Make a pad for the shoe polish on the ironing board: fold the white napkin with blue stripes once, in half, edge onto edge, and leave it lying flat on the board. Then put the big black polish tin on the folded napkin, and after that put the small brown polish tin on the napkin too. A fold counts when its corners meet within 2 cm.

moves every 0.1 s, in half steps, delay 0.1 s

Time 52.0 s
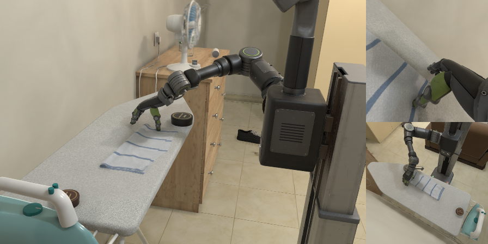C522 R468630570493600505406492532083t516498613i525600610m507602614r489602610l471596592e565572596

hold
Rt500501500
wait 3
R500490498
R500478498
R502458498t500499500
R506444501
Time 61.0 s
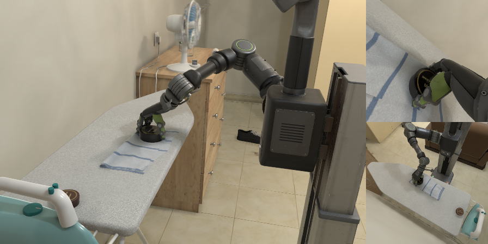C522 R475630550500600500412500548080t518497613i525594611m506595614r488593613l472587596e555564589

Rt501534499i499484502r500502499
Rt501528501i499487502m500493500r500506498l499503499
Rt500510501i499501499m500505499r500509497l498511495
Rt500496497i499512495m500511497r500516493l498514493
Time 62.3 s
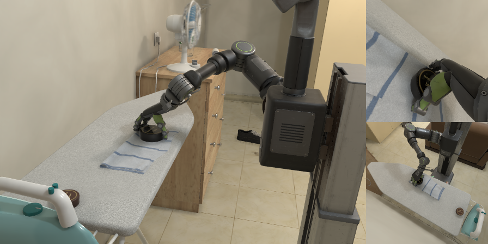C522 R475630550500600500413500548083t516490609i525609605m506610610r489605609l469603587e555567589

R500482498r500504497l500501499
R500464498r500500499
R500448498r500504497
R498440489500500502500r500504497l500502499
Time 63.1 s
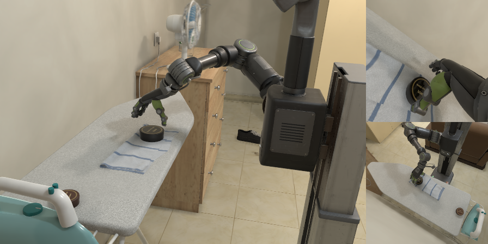C522 R473615545498600497412499548083t516490609i525609605m506610610r489606608l469605586e555564588

R463500401485492513500r500503498
R463502399483494513500r500504497
R463502399483494513500
R461502399483494513500
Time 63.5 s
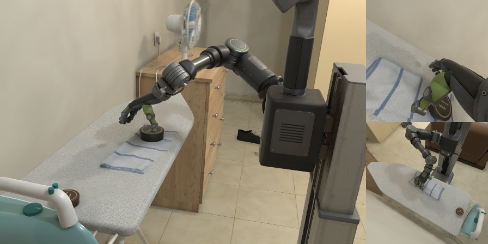C522 R465615526491599486410498544083t516490609i525609605m506610610r489606608l469605586e545562580

R461502401483494513500
R463502401483494513500r500500499e456514449
R463502401484494515500r500503498e459518448
R461502401484494515500r500504497
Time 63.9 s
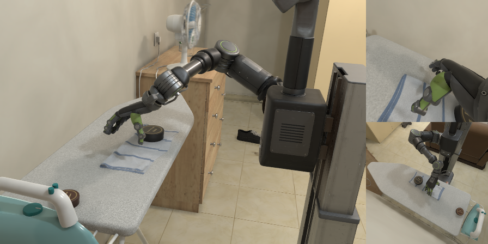C522 R456615505484595474409495541083t516490609i525609605m506610610r489606608l469605586e536564569

R461502401482494514500
R461502401482492514500
R462502403483494513500r500500499
R462502403483494513500r500503498
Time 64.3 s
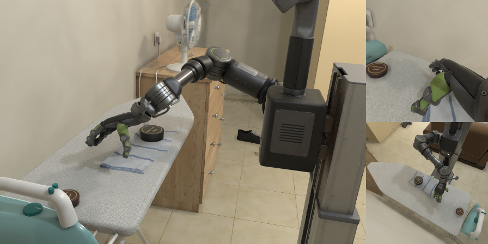C522 R448616484476590462408491537083t516490609i525609605m506610610r489607608l469605586e528567556

R461502401482494514500r500500499
R462502403484494515500r499505497e482542426
R462502403484494515500e487550421
R465504412485494513500
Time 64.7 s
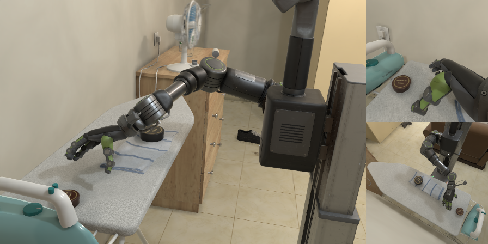C522 R440617463471582451407488534083t516490609i525609605m506610610r489605609l469605586e523574540

R468502423487496511500r500504497
R476498443490498510500r500500499
R486498462492498506500r500503497
R492500482r500504497
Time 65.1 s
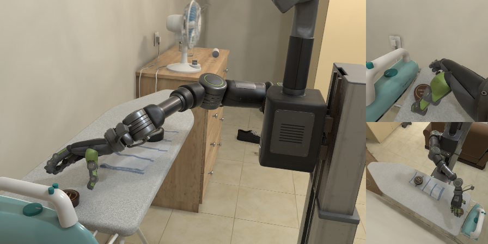C522 R433617446467575442407484532083t516490609i525609605m506610610r489606608l469605586e523583524

hold
R500498500500500502500r500504497
Rr500500499
Rt500501500i500499500m500499500r500503498l500499501
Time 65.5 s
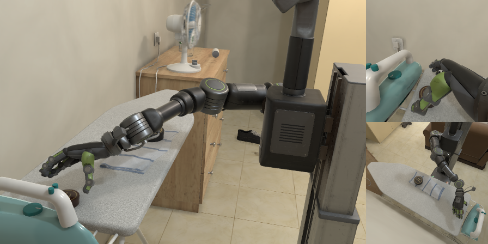C522 R432617443467573441407484532083t516490609i525609605m506610610r489607608l469605586e524584521

R500504502500496500500t500505503i500495503m500494503r500495502l501495503
R498510502500488500500
R498518502500480500500m500495503l501496503
R495522503500474500500t500504502i500495503m500495502l501497503
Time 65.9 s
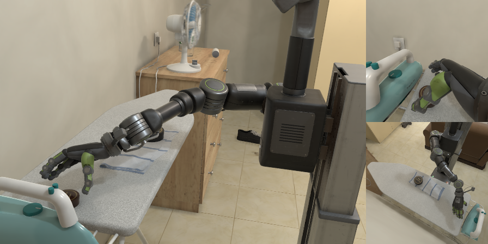C522 R431618443469573439406484528083t516493611i525605607m506606612r489601610l470600588e524585522

R498528502500478500500t500504502
R500534502500488502500i500496502
R502534500t500502500
R502526498500500500500t500507501i500496502m500498501
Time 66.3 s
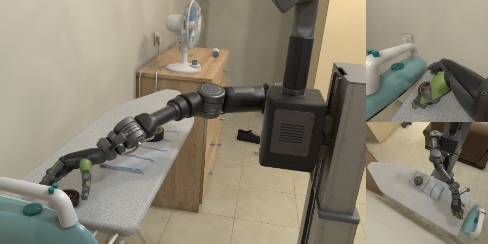C522 R431624444478573436403483515083t516497613i525601609m506602614r489599611l471598591e523589524

R502514498t500501500i500499500m500499500
Ri500501500
Rm500501500
Rt500499500
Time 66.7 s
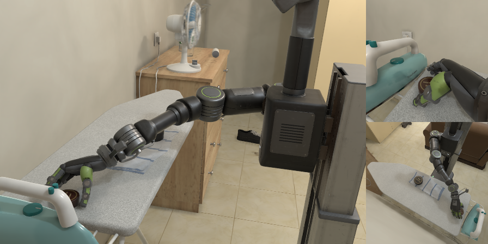C522 R431628444478573436402483514083t516500613i525598610m506600614r489599611l471597591e523591523

hold
hold
hold
R502498502
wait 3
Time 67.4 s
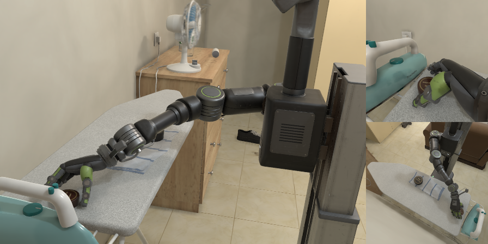C522 R431628444478573436402483515083t516499613i525600610m506602614r489599611l471597591e523591524

Rt500503500i500498501m500497500r500498500l500499501
Rt500509500i500493502m500492500r500493500l501495503
Rt500512500i500490503m500489500r500490500l501493504
Rt500511500i500489503m500489500r500491499l501493504
Rt500511500i500488502m500489500r500491499l500491504
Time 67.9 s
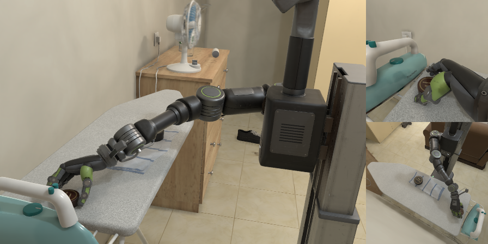C522 R431628444478573436402483515068t516508614i525591612m506592615r489589612l472592594e523591524

Rt500510500i500493501m500489500r500496500l500490503
Rt500508500i500495501m500495500r500495500l500495502
Rt500504499i500497500m500499499r500495500l500496501
Rt501517497i499492500m500496499
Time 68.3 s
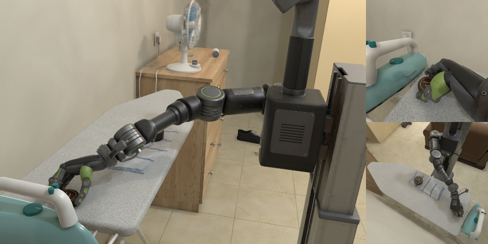C522 R431628444478573436402483515052t516515614i525581614m506585615r489583611l472583597e523591524

Rt502529493i499487500m500492499
Rt502531492i499487499m500490499r500496500
Rt502531490i500487498m500484498l501498501
R502496500t501527492i500492499m500481498l501494501
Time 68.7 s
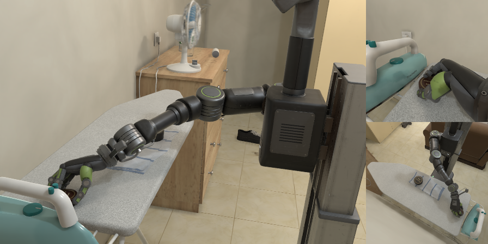C522 R431628444478573436402483515042t517520613i524568613m506588614r488585611l472580598e523591524

R503488503t500521495i500499500m500485499r501495500
R505474505t499516497i500504501m500486499r501497500e495494515
R508458510t498511498i500508501m501488499
R509448512t498507499i500507501m501489500r501498500
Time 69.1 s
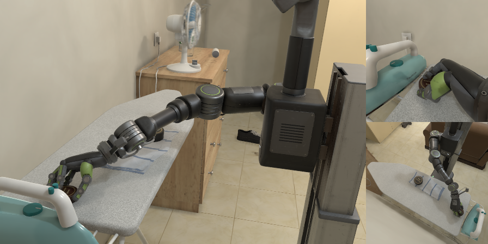C522 R431625445478573436402483515041t517520613i524566613m506588614r488586611l473572599e522590525

R508454510t498505499i500505500
R507468506t499504499i500504500m500491499
R504484501t500504499
Rt501504499i501505500m499493499
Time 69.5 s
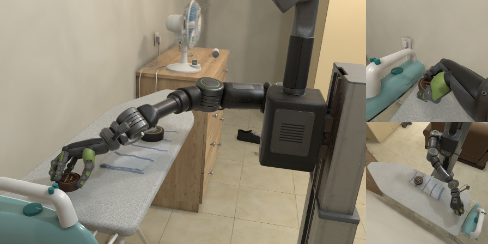C522 R432617446478573436403483515046t515516613i524571614m507585615r489585611l473572599e522586529

Rt501504500
Rt501507500r500499500
R503498503t501511499i500502500m500494500
R508498512t501509499i500504500m500497500r500499500l499508499
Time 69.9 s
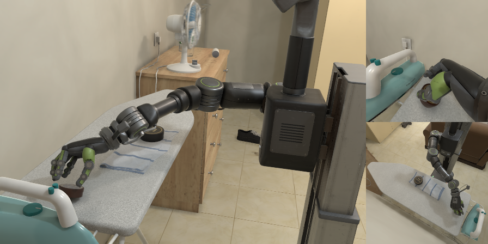C522 R432617446478573436402483515041t516519613i525572614m506580614r489584611l473573599e522586530

R515496526t500500501i500508500m501500500r500496500
R524494547500502500500t500497501
R523496542m500501500
hold
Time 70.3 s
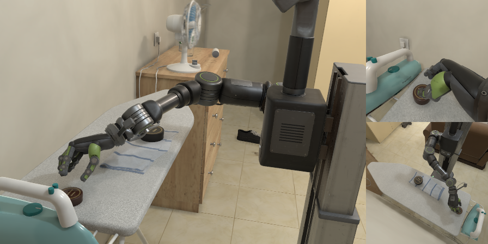C522 R435616453477573436403483516040t516522613i525577614m507579614r489581611l472580598e521583538

R504500501
hold
hold
hold
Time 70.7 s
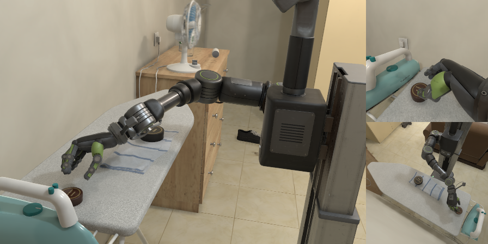C522 R436617454477573436403483515041t517521613i525578614m506579614r489580611l472580598e521583541

R498500491504500499500t500498500i500504500m500502500r500502500l500502499
R494502480511502496500t500492500i500509499m500508500r500507500l500507498
R487506466518502494500t500487500i500514498m500513500r500511500l500511496
R487510460520502492500t500483500i500516497m500516500r500516500l499514495
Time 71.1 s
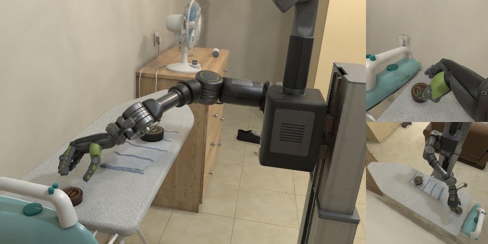C522 R435617452478577440402484515050t516517614i525582614m506584614r489584611l472583597e521582537

R491522467516502493500t500485500i500515497m500513500
R496532483509502498500m500508500r500506500l499507496
R497538495r500503499
R500536500500500500500
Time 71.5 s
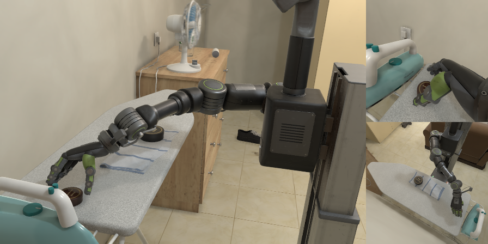C522 R433623447481583448402487515082t516500614i525598611m506599614r489599611l471594593e523585523

R502532498
R502522498
R502510500
R502502500
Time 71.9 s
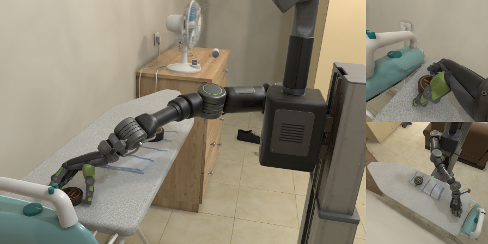C522 R433629446481583448402487515083t516500614i525599610m506600614r489598611l471594593e523589522

hold
hold
Rt500505500i500496501m500495500r500496500l500495502
Rt500510500i500491503m500489500r500490500l501490504
Rt500511500i500493502m500488500r500490500l501489504
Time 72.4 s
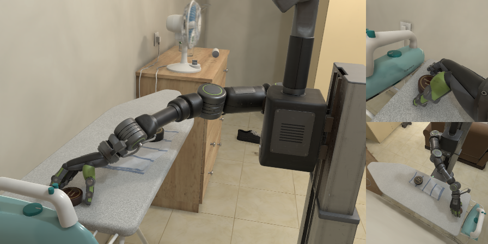C522 R433629446481583448402487515078t516502614i525596611m506597614r489595612l471590594e523589522

Rt500510500i500494502m500488500l500495502
Rt500510500i500492502m500488500r500494499l500496501
Rt500509500i500489502m500495500r500492499
Rt500498500i500493501m500500499r500497500l500501500
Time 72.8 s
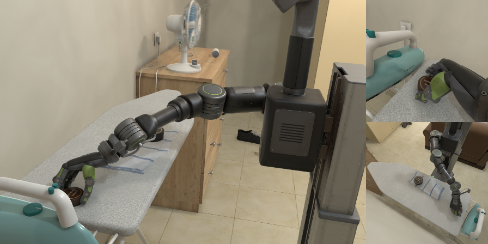C522 R433629446481583448402487515057t516513614i525587613m506584615r489584612l472581598e523589522

Rt500510499i500499500m500497499r500499500
Rt501523496i500496500m500493499r500497500
Rt502533492i499490500m500490499
Rt502530492m500489499r500495500
